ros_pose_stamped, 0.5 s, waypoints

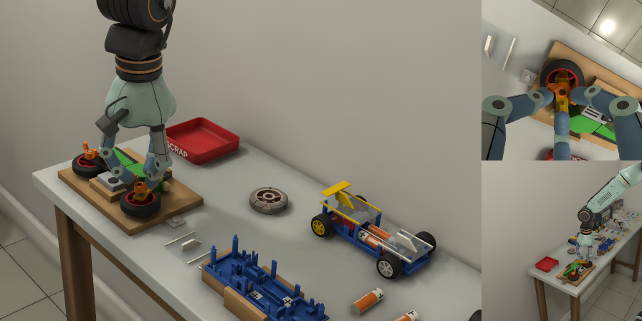R 402 150 849, 1 0 -100, -11 99 0, 22, tips 0 -19 147, 17 10 147, -17 10 146. Base. Camera 46 -570 1325, 51 70 -49, 82 -57 5
pose: {position: {x: 0.4023, y: 0.1503, z: 0.8489}, orientation: {x: -0.058, y: 0.998, z: 0.001, w: 0.004}}
gripper: {position: 0.0225}
thumb: {thumb_x: 0.0000, thumb_y: -0.0191, thumb_z: 0.1468}
index: {index_x: 0.0170, index_y: 0.0096, index_z: 0.1467}
middle: {middle_x: -0.0165, middle_y: 0.0097, middle_z: 0.1465}
base: {forward: 0.0000, left: 0.0000, turn_left: 0.000}

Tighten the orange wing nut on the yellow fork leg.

pose: {position: {x: 0.4036, y: 0.1409, z: 0.8492}, orientation: {x: 0.466, y: 0.885, z: 0.002, w: 0.001}}
gripper: {position: 0.0224}
thumb: {thumb_x: 0.0000, thumb_y: -0.0192, thumb_z: 0.1468}
index: {index_x: 0.0163, index_y: 0.0096, index_z: 0.1465}
middle: {middle_x: -0.0162, middle_y: 0.0093, middle_z: 0.1465}
base: {forward: -0.0001, left: -0.0001, turn_left: 0.000}
